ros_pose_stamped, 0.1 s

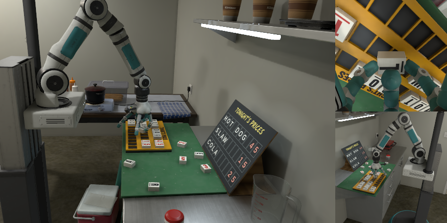R 453 145 81, 0 -1 -100, 25 97 -1, 96, tips 0 -119 127, 112 -36 129, 17 23 148, 13 -17 93, -26 -9 147. Base. Camera 365 -1251 653, 15 93 -32, 99 -14 5
pose: {position: {x: 0.4526, y: 0.1451, z: 0.0808}, orientation: {x: 0.127, y: 0.992, z: -0.005, w: 0.000}}
gripper: {position: 0.0962}
thumb: {thumb_x: 0.0000, thumb_y: -0.1186, thumb_z: 0.1273}
index: {index_x: 0.1115, index_y: -0.0362, index_z: 0.1293}
middle: {middle_x: 0.0170, middle_y: 0.0227, middle_z: 0.1477}
ring: {ring_x: 0.0126, ring_y: -0.0171, ring_z: 0.0931}
little: {little_x: -0.0257, little_y: -0.0088, little_z: 0.1466}
base: {forward: 0.0000, left: 0.0000, turn_left: 0.000}

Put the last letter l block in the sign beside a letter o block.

pose: {position: {x: 0.4340, y: 0.1986, z: 0.0808}, orientation: {x: -0.060, y: 0.998, z: 0.000, w: 0.001}}
gripper: {position: 0.0810}
thumb: {thumb_x: 0.0000, thumb_y: -0.1181, thumb_z: 0.1273}
index: {index_x: 0.1117, index_y: -0.0364, index_z: 0.1297}
middle: {middle_x: 0.0080, middle_y: 0.0154, middle_z: 0.1432}
ring: {ring_x: 0.0127, ring_y: -0.0165, ring_z: 0.0934}
little: {little_x: -0.0155, little_y: -0.0023, little_z: 0.1415}
base: {forward: -0.0001, left: 0.0000, turn_left: 0.000}
